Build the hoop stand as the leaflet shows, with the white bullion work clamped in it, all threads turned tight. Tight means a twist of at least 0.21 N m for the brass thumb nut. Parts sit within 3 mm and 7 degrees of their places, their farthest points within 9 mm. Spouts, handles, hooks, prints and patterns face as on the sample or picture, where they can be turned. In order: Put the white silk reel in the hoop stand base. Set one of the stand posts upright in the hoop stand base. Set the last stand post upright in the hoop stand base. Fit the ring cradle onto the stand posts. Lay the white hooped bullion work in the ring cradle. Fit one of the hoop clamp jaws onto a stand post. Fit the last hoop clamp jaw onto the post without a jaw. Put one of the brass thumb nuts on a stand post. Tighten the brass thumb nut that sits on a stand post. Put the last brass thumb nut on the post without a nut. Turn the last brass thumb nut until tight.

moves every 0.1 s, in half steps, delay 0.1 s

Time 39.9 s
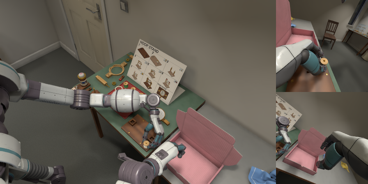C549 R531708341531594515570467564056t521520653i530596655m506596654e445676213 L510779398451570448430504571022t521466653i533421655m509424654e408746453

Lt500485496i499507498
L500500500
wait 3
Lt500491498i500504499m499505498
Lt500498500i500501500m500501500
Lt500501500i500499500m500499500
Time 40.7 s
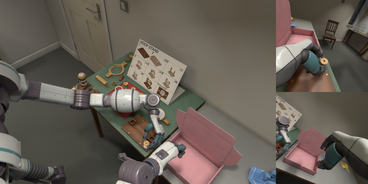C549 R531708341531594515570467564056t521520653i530596655m506596654e445676213 L510779398451570448430504571022t521466653i534421654m509424654e408746453

hold
Lt500501500i500499500m500499500
Li500499500m500498500
Lt500504500i500496500m500495500
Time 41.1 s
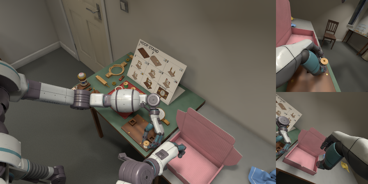C549 R531708341531594515570467564056t521520653i530596655m506596654e445676213 L510779398451570448430503571025t521467653i533420655m510423654e408746453

Lt500508500i500492500m500487500
Lt500508500i500491500m500487500
Lt500504500i500494500m500491500
Lm499497500
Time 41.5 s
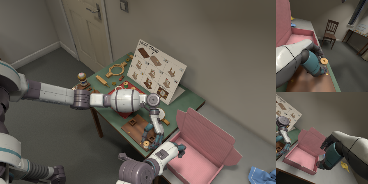C549 R531708341531594515570467564056t521520653i530596655m506596654e445676213 L510779398451570448430503571041t521474653i534413655m510412654e408746453

Lt500499500
hold
Lm500501500
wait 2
L500484500
L498466501
L495446506502498499500
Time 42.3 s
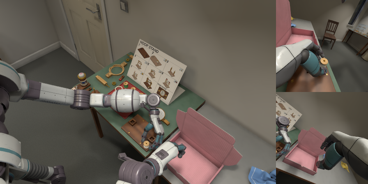C549 R531708341531594515570467564056t521520653i530596655m506596654e445676213 L510778398451570448430503571044t521474653i534410655m509410654e408746453

L486440518503494498500t500501500i500499500m500499500
L470446546508488494500
L454462568510480490500
L443476584514474489500
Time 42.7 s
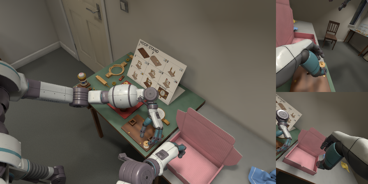C549 R531708341531594515570467564056t521520653i530596655m506596654e445676213 L507767402455573448427503568045t521475653i534409655m509409654e404746459

L440484583516472488500
L443488584519470488500
L442494579520470490500
L443494581520470490500
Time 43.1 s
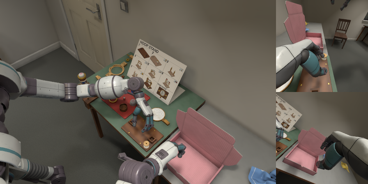C549 R531708341531594515570467564056t521520653i530596655m506596654e445676213 L497763419472582450415503553045t521475653i534409655m509409654e383751473

L443496581523470490500
L443498581522470493500
L442498579522470493500
L445500580524470495500
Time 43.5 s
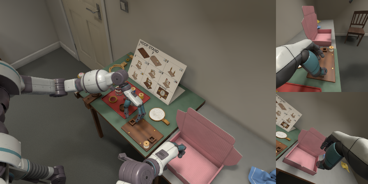C549 R531708341531594515570467564056t521520653i530596655m506596654e445676213 L485763438489591460405502531045t521475653i534409655m509409654e357750486

L445502580524470495500
L447502578523470497500
L447504578524470499500
L447502578526470501500
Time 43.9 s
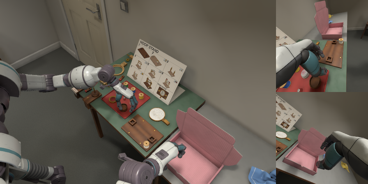C549 R531708341531594515570467564056t521520653i530596655m506596654e445676213 L475763452499596472401503513045t521475653i534409655m509409654e344747491

L447504578526470501500e431484515
L447504578524470502500
L448508577524470505500
L449506579525468506500
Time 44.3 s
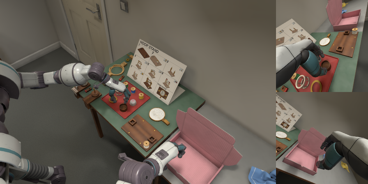C549 R531708341531594515570467564056t521520653i530596655m506596654e445676213 L465764469503599488400502492045t521475653i534409655m509409654e329744495

L449508579525468506500
L449508579524470509500
L449510579526470511500
L451510580524470512500
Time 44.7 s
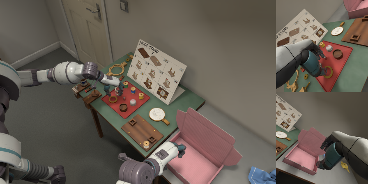C549 R531708341531594515570467564056t521520653i530596655m506596654e445676213 L453765488499600507405502469045t521475653i534409655m509409654e318739497

L451512578522470513500
L452510582522468513500
L452512579522468513500
L452514579521470514500
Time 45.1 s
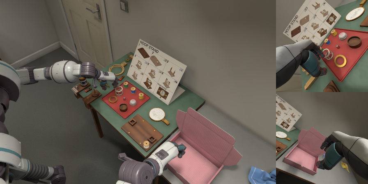C549 R531708341531594515570467564056t521520653i530596655m506596654e445676213 L443767504489597521414501449045t521475653i534409655m509409654e314736499

L454516578519472515500
L457516576517476515500
L459518569512480513500
L465518557507486510500
